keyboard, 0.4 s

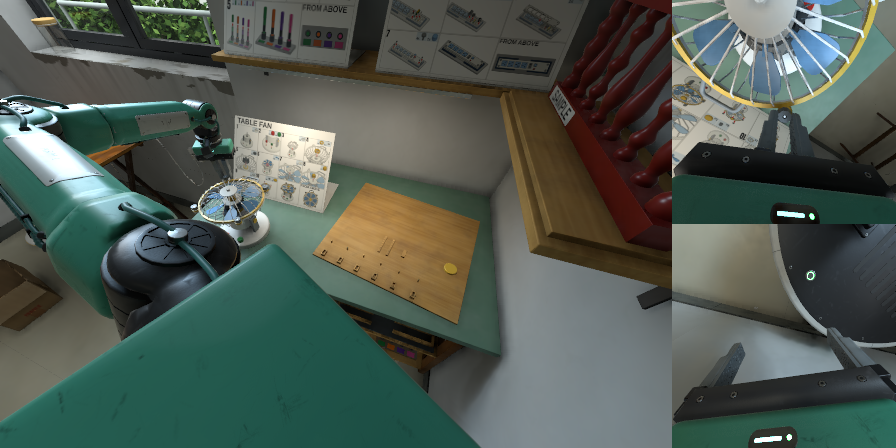R 120 1034 -391, -1 100 1, -8 -1 100, 110. L -385 512 680, 0 100 1, -99 0 -10, 16. Base. Head 46 49. Camera 1470, 0 75 66, 100 0 0

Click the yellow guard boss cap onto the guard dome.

L> r1 z14
